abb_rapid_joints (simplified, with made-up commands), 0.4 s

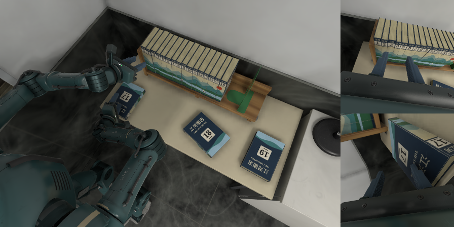R joints 69 -2 -123 88 -7 -69 26, 477 121 828, 84 36 -40, -37 -16 -92, 60. L joints 65 18 -67 101 15 -82 -116, 599 21 1051, 85 -7 -52, -9 -100 0, 41. Torso joints 418. Base. Camera 260 -365 1695, 30 24 -92, 49 -87 -7
T_ROB_R: MoveAbsJ [69.4,-1.6,-123.4,87.6,-7.3,-68.8,26.0], v10, fine, tool0;
T_ROB_R: g_MoveTo 60.4;
T_ROB_L: MoveAbsJ [65.3,18.3,-66.9,100.5,15.0,-82.4,-116.3], v10, fine, tool0;
T_ROB_L: g_MoveTo 40.8;
Set_torso [418.1];
Set_base [0.0,0.0,0.0];

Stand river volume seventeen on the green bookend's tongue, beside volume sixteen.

T_ROB_R: MoveAbsJ [69.1,-2.0,-124.2,95.2,-6.6,-76.5,25.6], v150, fine, tool0;
T_ROB_R: g_MoveTo 61.8;
T_ROB_L: MoveAbsJ [65.5,18.3,-66.8,100.6,15.2,-82.5,-116.4], v10, fine, tool0;
Set_torso [416.7];
